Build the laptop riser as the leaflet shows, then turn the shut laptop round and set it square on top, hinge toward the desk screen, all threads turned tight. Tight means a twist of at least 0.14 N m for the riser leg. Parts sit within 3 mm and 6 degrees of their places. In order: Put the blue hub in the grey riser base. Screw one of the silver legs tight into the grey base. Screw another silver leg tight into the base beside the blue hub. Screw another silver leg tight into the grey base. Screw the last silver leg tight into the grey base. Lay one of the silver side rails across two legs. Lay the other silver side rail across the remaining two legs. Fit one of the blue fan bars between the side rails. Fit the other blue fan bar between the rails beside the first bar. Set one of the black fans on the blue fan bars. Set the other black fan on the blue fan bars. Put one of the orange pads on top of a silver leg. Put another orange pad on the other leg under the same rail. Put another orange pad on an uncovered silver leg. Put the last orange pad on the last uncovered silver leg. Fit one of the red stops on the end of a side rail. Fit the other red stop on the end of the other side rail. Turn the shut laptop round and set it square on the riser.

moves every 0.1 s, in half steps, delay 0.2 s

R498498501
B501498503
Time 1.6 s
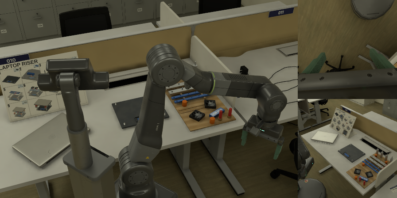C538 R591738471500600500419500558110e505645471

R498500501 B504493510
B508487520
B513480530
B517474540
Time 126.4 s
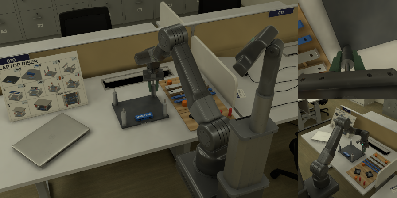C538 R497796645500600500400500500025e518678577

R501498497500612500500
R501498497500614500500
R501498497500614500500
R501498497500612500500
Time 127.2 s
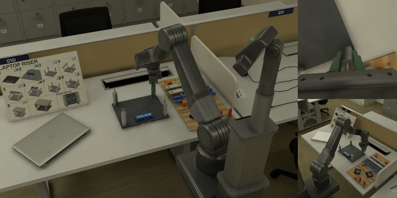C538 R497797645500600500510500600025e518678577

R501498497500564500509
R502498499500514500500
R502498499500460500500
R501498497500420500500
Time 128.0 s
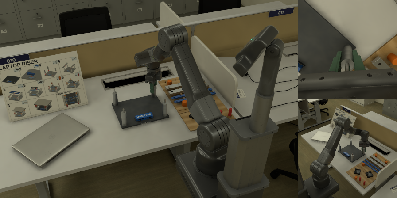C538 R497797645500600500530500595025e518678577

R502498499500400500500
R502498499500400500500
R502498499500400500500
R502498499500400500500
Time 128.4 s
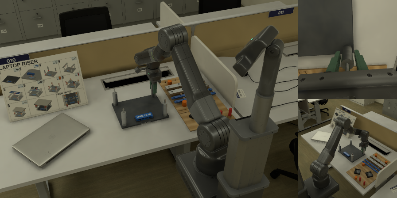C538 R497796645500600500457500590034e518678577

R501500497500400500500
R501500497500400500500
R499498498500400500500
R500498500500406500484
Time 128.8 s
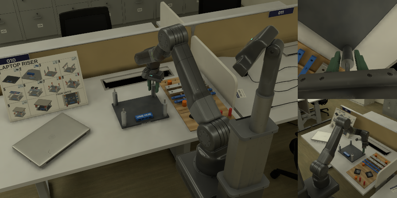C538 R497797645500600500407500538034e518678577

R502498499500438500500
R502498499500474500500
R501498497500492500500
hold
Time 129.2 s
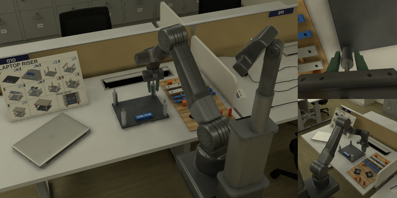C538 R497797645500600500403500476034e518678577

hold
hold
R501500497500502500492
hold
R501500497500500500500
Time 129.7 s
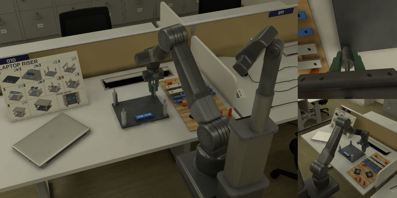C538 R497796645500600500404500472025e518678577

hold
R501500497500506500500
R501500497500538500500
R501500497500572500500
R501500497500588500500
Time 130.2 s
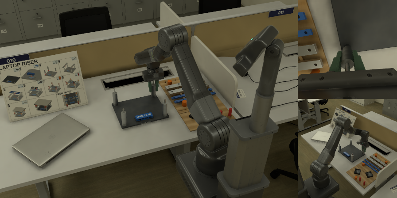C538 R497796645500600500403500477025e518678577

R501500497500592500500
R501500497500594500500
R501500497500594500500
R501500497500592500500
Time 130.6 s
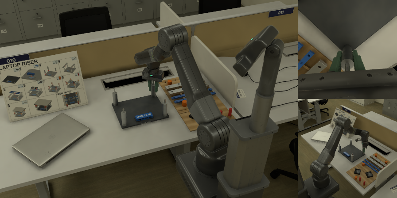C538 R497796645500600500405500532025e518678577

R501500497500590500500
R499500498500584500500
R499500498500574500500
R499500498500560500500
